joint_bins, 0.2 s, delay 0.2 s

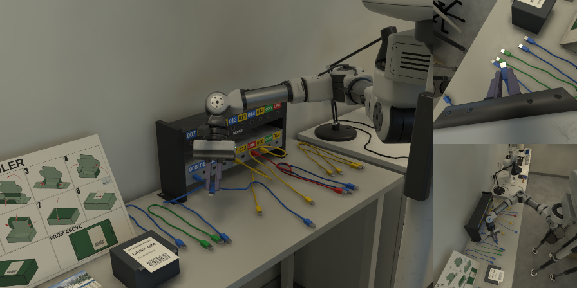R joints 43 86 -97 100 119 -76 -81, 667 153 889, -37 43 -83, 75 66 0, 13. Torso joints 666. Camera -183 848 1457, 71 -60 -38, -65 -76 -3

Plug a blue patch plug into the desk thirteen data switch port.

142 136 122 142 119 158 169 0 127
